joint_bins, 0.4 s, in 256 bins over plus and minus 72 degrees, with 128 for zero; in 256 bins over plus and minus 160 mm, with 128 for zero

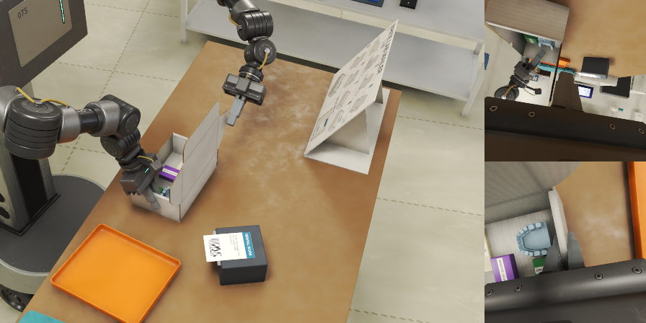R joints 97 23 -118 109 -60 -28 -10, 571 -170 863, 45 2 -89, 4 -100 0, 9. L joints 84 33 -91 72 -40 36 56, 644 102 965, 2 -84 -55, 100 4 -2, 0. Torso joints 714. Base. Camera 1129 -1028 2067, -25 65 -71, 90 43 7

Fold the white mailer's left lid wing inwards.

128 128 128 128 128 128 128 0 127 131 130 136 128 124 131 1 128 128 128 128
